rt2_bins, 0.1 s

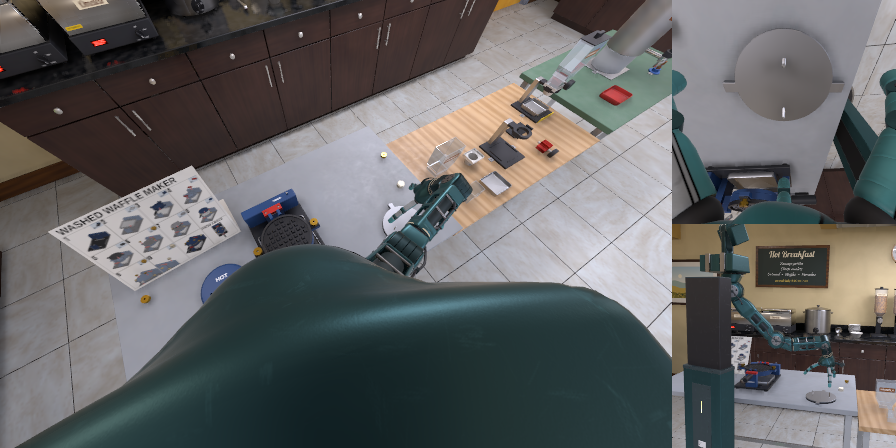R 383 -413 112, -3 18 -98, -93 34 9, 148, tips 0 -108 135, 94 54 138, -95 55 137. Base. Camera 88 -18 852, 41 -13 -90, -30 -95 0

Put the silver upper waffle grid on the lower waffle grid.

0 128 128 122 128 128 128 0 128 128 128 128 128 128 128 128 128 128 128 128
